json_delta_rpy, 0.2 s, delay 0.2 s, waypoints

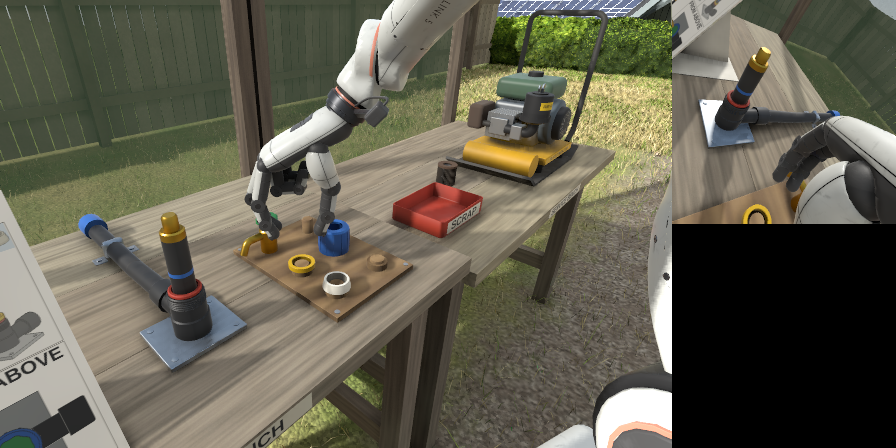R 597 66 107, -1 0 -100, 47 88 0, 54, tips 21 29 177, 34 104 178, 9 104 178, -14 57 94, -30 56 84. Base. Camera 41 266 427, 79 -39 -48, -44 -90 0

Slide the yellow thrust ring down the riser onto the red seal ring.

{"arm": {"position": {"x": 1.0, "y": -5.6, "z": -5.5}, "rotation": {"roll": -0.5, "pitch": -0.3, "yaw": -0.1}, "thumb": {"thumb_x": 0.0, "thumb_y": -0.3, "thumb_z": 0.3}, "index": {"index_x": -0.4, "index_y": 0.4, "index_z": 0.2}, "middle": {"middle_x": 0.0, "middle_y": 0.3, "middle_z": 0.0}, "ring": {"ring_x": -0.1, "ring_y": 0.9, "ring_z": -1.4}, "little": {"little_x": 0.3, "little_y": 0.0, "little_z": -0.5}}, "base": {"forward": 0.3, "left": 0.5, "turn_left": 0.0}}
